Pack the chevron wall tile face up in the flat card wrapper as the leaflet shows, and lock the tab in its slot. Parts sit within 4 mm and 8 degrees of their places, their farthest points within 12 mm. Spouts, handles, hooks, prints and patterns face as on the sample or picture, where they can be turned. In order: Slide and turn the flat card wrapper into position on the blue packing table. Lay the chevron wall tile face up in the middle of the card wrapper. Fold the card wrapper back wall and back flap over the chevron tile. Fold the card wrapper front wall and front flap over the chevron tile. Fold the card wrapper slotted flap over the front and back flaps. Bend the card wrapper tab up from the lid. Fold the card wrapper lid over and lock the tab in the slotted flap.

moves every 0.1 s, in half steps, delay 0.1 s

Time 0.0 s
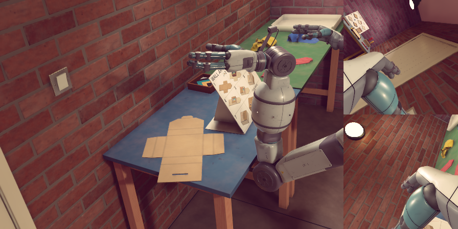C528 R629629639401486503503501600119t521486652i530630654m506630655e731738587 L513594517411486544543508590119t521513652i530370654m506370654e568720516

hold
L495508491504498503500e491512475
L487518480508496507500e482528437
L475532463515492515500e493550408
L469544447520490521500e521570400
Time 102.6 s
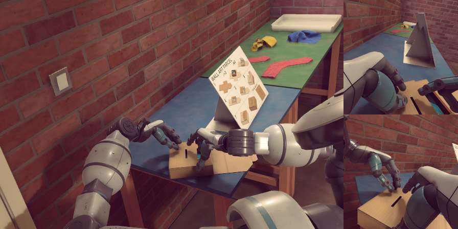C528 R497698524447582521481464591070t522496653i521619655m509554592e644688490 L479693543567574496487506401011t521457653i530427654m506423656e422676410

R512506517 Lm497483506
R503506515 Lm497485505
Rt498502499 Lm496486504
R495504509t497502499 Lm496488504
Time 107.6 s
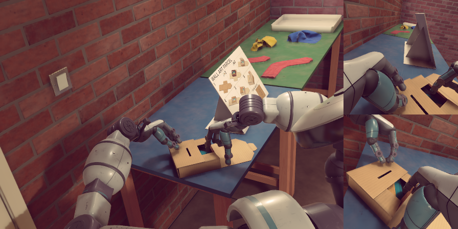C528 R520703531481598490446498584070t521496653i522620655m509554592e658662495 L480693544567574496487507401009t521457653i530427654m506427654e422676410

R495498503501498498500 L501534496
R495490503503490500500 L504532495
R504476508506480499500 L508532496m499500502
R511470512507474501500 L511532499
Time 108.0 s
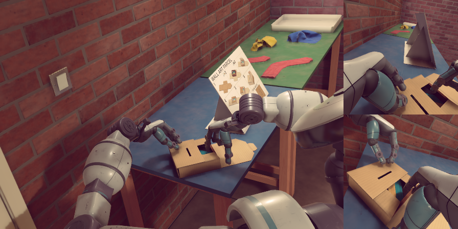C528 R519702531482598491444497583070t521496653i521619655m509554592e658662495 L480694544567574496487507401009t521457653i530427654m506427654e422676410

R514472511507476501500 L512532497
R510484510504482501500 L510532497m498497503
R504494508502490501500 Lm498495504
R499500504 Lm498494505
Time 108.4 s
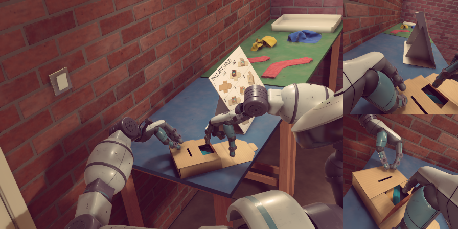C528 R522696533483598493431493572070t521496653i521619655m509554592e661659494 L481694545567575496487506401007t521457653i530427654m506431652e422676410

Lm499493505
Lm499492506
R502504504500500500500t500502500i500497500 Lm499491506
R507506508501496498500t500506500i500494500 Lm499490506
R516510512503492500500t500509500i500491500e517496495 Lm499489507
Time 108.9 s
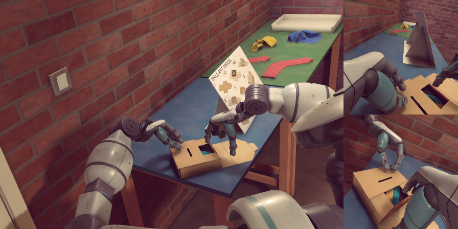C528 R522695533483598493430493571069t521497653i521618655m509554592e662659494 L481694545566575496487506401007t521457653i530427654m506431652e422676411

R526514518504486501500t500511500i500490500e527498491 Lm499488507
R535516523504482501500t500510499i500489497 Lm499487507
R540518527504478501500t500510495i501489492 Lm499487507
R542518528506478502500t501511487i502490486 Lm499486507
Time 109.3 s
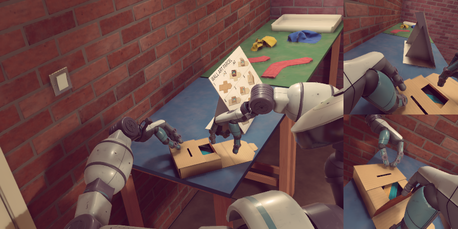C528 R528697536483598495424490564051t522509653i521606654m509554592e667659492 L481694544566575496487506401008t521457653i530427654m506431653e422676410

R543520529507478501500t502511483i503491484
R544520528506478499500t502507486i502491489 Lm498485508
R544520528506478499500t501506491i501497494e528502487 Lm498484508
R542520528506478502500t500505496i500497498e524504489 Lm498484508
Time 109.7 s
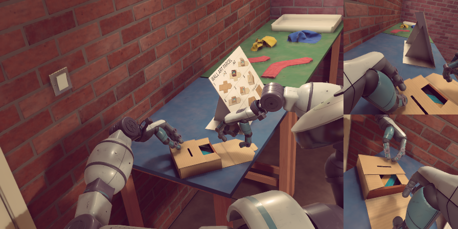C528 R538701541484599497413487548029t524523636i525591636m509554592e675661488 L481694544567575496487506401008t521457653i530427654m506430653e422676410

R542520528504476501500t500507498i500499500 Lm498483508
R543520529506476499500t500497501
R543518529507478501500t500499500i500499500 Lm498483507
R543520529507478501500t500502499i500497499
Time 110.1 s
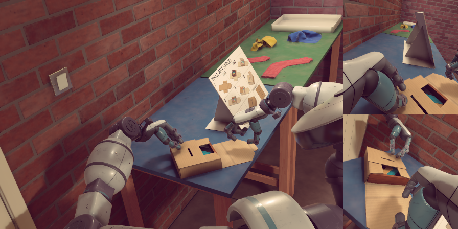C528 R546704546483599499407485534023t524528633i525589635m509554592e679663487 L481693544567575496487506401008t521457653i530427654m506429654e422676410

R542522528506478499500t501511497i502491497m500500497 Lm498482507
R537522527506478499500t500501500i500500501m500500501
R530526524503482500500i500503501e504508495 Lm497481507
R519532518503488500500
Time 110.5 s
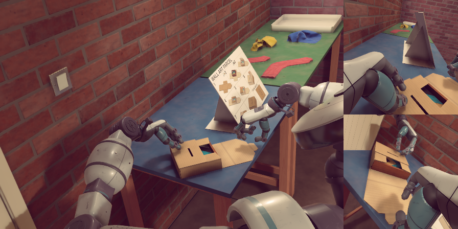C528 R555707551483598502403483518016t524532632i526584634m509554591e681666484 L481693544567574496487506401008t521457653i530427654m506429654e422676410

R504536511501494498500
R493538505 Lm498481507
R486530502 Lm498481507
R483522502500500500500 Lm498480507
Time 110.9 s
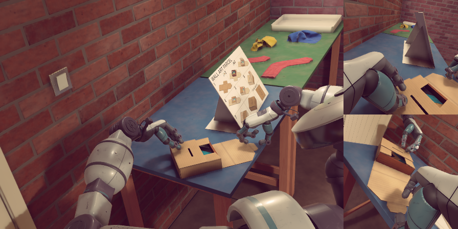C528 R558713553483599502402483512023t524528633i525589635m509554593e681669484 L481693544567574496487506401009t521457653i530427654m506428654e422676410

R480512499 Lm497480508
R482510501
R484510500 Lm497480508
R484512500t502502500
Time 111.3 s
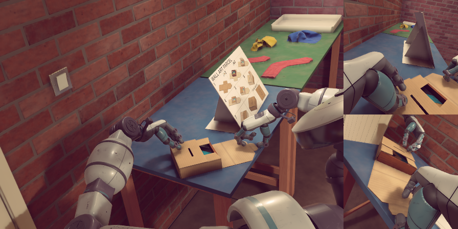C528 R555715552483599502402483511024t523527634i525589635m509554593e679670485 L482693544567574496487506401009t521457653i530427654m506428654e422676410

hold
hold
Rt503504499 Lm498479507
hold
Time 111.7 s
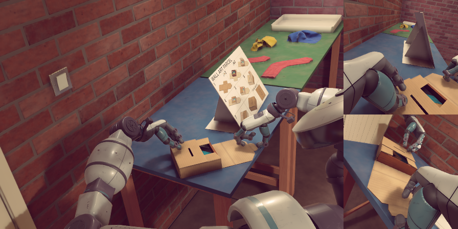C528 R555714552484599502402483511025t523525634i525589635m509554593e679670485 L482693544567575496487506401009t521457653i530427654m506427654e422676410

R489512501498500499500t503505499
R489510501497502490500t503506498
R487508500497502482500
R487504500497502472500e463460527 Lm498480508
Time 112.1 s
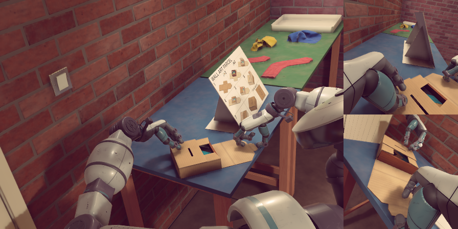C528 R555715552488599502401488511025t524526634i525589635m509554593e677669486 L481693544566575496487506401010t521457653i530427654m506426654e422676410

R486498502496502466500t502507498e455450531
R483492502496502466500e447450532
R480492499496500473500i499500500 Lm498482507
R476492498497500485500t502508497
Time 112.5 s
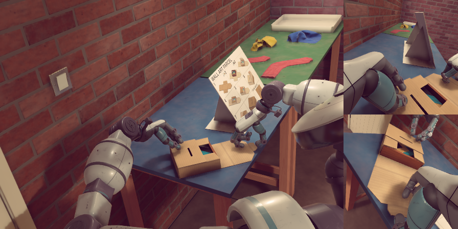C528 R554714551510599499401510512025t524526634i525589635m509554593e669660491 L481693544566575496487506401010t521457653i530427654m506425655e422676410

R471496498498502496500 Lm497483507
R470504496501502508500
R474516497502502517500
R482524501501500524500 Lm498484507
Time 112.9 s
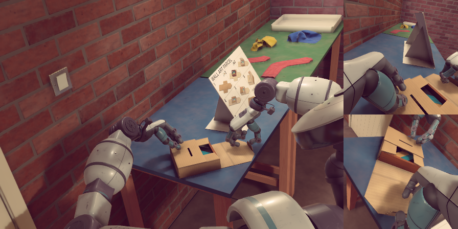C528 R549711550510600499401510512019t525532630i525589635m509554593e664658493 L481693544567574496487506401010t521457653i530427654m506425655e422676410

R488524503503500525500
R496518505502500520500t500498502 Lm498485507
R506510505501500511500t499496503
R518504509500500503500t499495503
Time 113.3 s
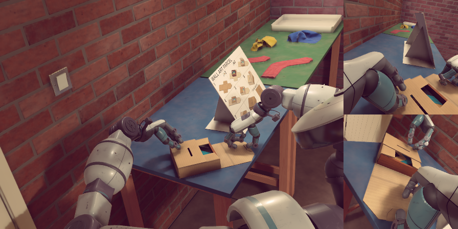C528 R547714550495600501401495511017t526534631i525589635m509554593e669665490 L481693544567575496487506401010t521457653i530427654m506426655e422676410

R525504510t499495503e521492493
R527508511499502504500t499496502 Lm497485506
R520512511499502507500t499498500
R503516505499500507500
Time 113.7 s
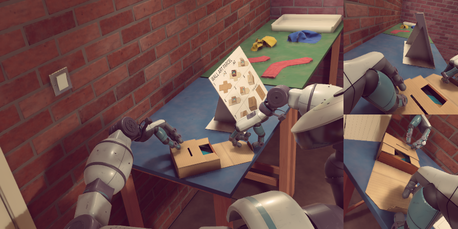C528 R552714551493600501401493512023t525528634i525589635m509554593e674665489 L481693544567574496487506401010t521457653i530427654m506426655e422676410

R486512502499500507500 Lm498485506
R477508500501500506500
R478504498
R484498500500500503500
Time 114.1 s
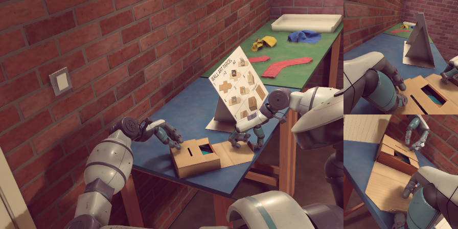C528 R549715551489599502401488512023t524528633i525589635m509554593e674668488 L481693544567575496487506401010t521457653i530427654m506426655e422676410

R490492503499500504500 Lm498486506
R493482502499500507500
R490474503501500508500t500502498
R486464502500500510500
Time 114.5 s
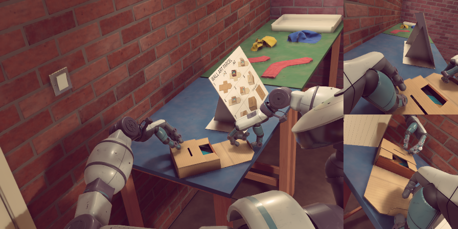C528 R548711550484599502402484512025t524526635i525589635m509554593e675668487 L481693544566575496487506401009t521457653i530427654m506427655e422676410

R480456499500500510500t501503498e500488503
R470450496501500511500t501504498e495486506
R459448493501500508500t501504498e488486508
R451454491499500507500t501505498e477488513
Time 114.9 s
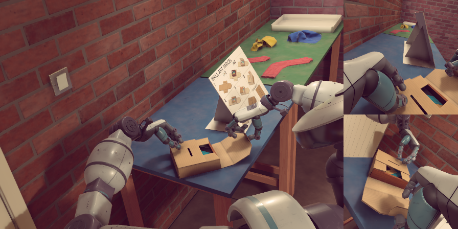C528 R545701550478597503403478512025t523526634i525589635m509554593e676666487 L481693544566575496487506401009t521457653i530427654m506427655e422676410

R443462491501500506500t502504498e473486514
R443472491e469488516
R448482492t502503500e468492515
R457488493t502501501e473492512 Lm498486505
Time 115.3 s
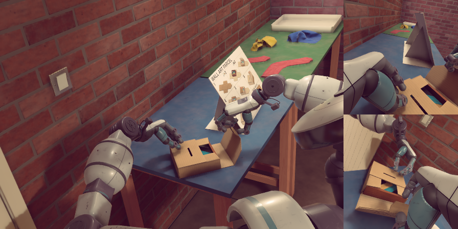C528 R535692547475597503404475511021t523529631i525589635m509554593e670663490 L481693544567575496487506401010t521457653i530427654m506426655e422676410

R470494496499502502500t502501502e485494506
R484502500t502500502 Lm498487505
Rt502499502
hold
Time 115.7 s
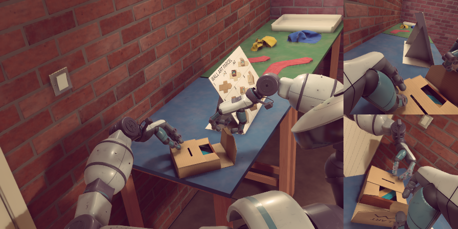C528 R530690546475597503404475512020t524530632i525589635m509554593e666662492 L481693544567574496487506401010t521457653i530427654m506426654e422676410

Rt501498501 Lm499487506
Rt501498501
R502506504t501495501i500502500
R517500504t499491505i499506503 Lm498488507
R536492506t502486510i498509508
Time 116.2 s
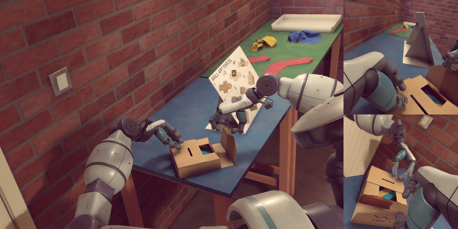C528 R530690546475597503404474512023t525528633i525589635m509554593e666662492 L481693544567574496487506401010t521457653i530427654m506426654e422676410

R556484507500502500500t499482515i497510513
R572482509500504500500t497486515i498506515e559488478
R581488514t499491511i499508511e562490473
R585498519t499500505e558496472
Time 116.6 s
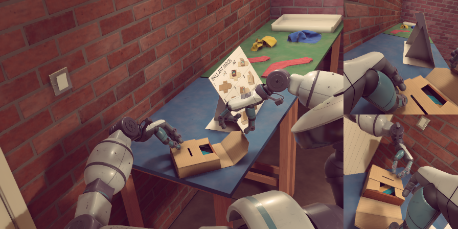C528 R541686546475597504404474513048t524509649i522601649m509554593e675660489 L481693544567574496487506401009t521457653i530427654m506427655e422676410

R584512523t500503501e554504471
R580528525t498503499e549510470 Lm497488506
R571542526t499501499
R555556524499500502500t499500500
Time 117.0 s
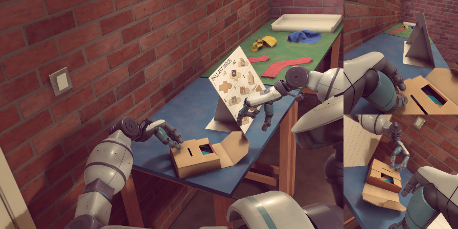C528 R559687550474597504404474513050t522509654i522606655m509554593e687661483 L481693544567574496487506401009t521457653i530427654m506427655e422676410

R533568519
R510568516499500502500
R485558509500500503500
R468544502501500506500e488518503 Lm498488505
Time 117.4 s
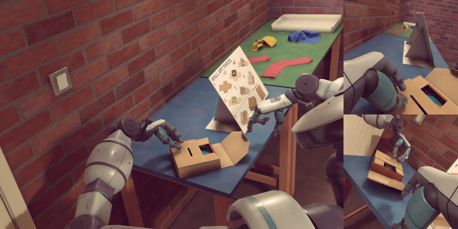C528 R567699553473596504405473514050t521509654i522606655m509554593e691667479 L481693544567575496487506401009t521457653i530427654m505427655e422676410

R453524495500500510500
R445506492502500517500 Lm499488505
R436502487503500522500 Lm499488506
R426508487503500528500i500504500
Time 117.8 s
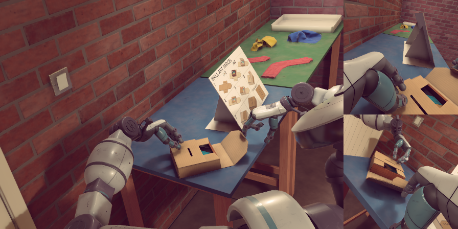C528 R559703552465593505407465513049t521509654i521603655m509554593e688672479 L481693544566575496487506401009t521457653i530427654m505427654e422676410

R426498490505500532500i500503500e478554493
R435498489505500535500e476562488 L503534500
R438498491506500538500e470576483
R439502493506500538500 Lm498488506
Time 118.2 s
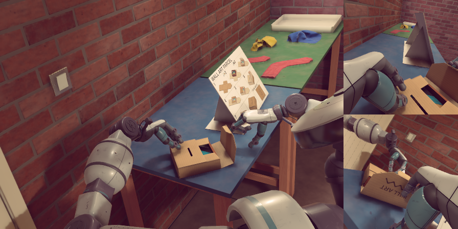C528 R544702549445583508417445512050t521509654i521606655m509554593e683683478 L481693544567574496487506401009t521457653i530427654m506427654e422676410

R439502493504500537500
R439502493504500534500
R444500493503500525500i500503500
R448494494e462526500
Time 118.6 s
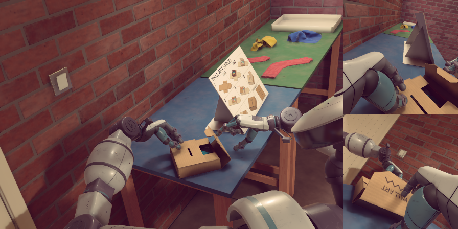C528 R531701547426566510434425509050t521509654i521606655m509554593e674702473 L481693544567575496487506401009t521457653i530427654m506427654e422676410

R451488494500500497500e483474525
R455486492498500483500
R458490492495500471500
R459494493495500465500
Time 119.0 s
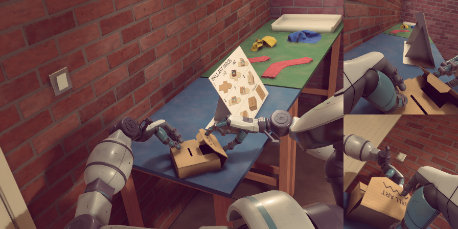C528 R520698544426566510435425509051t521509654i521608655m509554593e669699477 L481693544567575496487506401009t521457653i530427654m506427654e422676410

R463498496494500462500i501499499 Lm497488506
R467502497496500463500
R474504500495500471500i501500500e474414538
R483504502496500479500t500503500i500497501m500500498e481442523 Lm498488506
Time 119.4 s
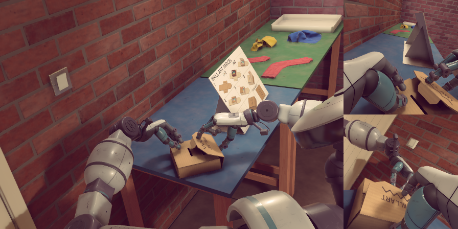C528 R514697543444583508418444511051t521509654i522608654m509554593e666676489 L481693544567574496487506401009t521457653i530427654m505427654e422676410

Ri500497501m500500497
R496504502t501503500i500496501m500500496
R498506503t501503500i500497500m500500496
Rm500500496
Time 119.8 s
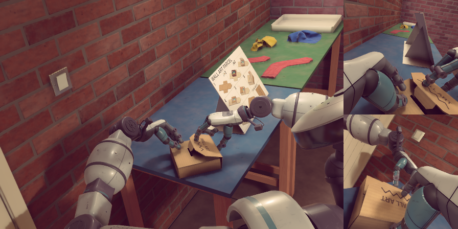C528 R512697542452587507413451512050t521510654i522607655m509554590e663669492 L481693544567574496487506401009t521457653i530427654m505427654e422676410

hold
Rt500503500
R498506503t500502500 Lm499488506
Rm500500501
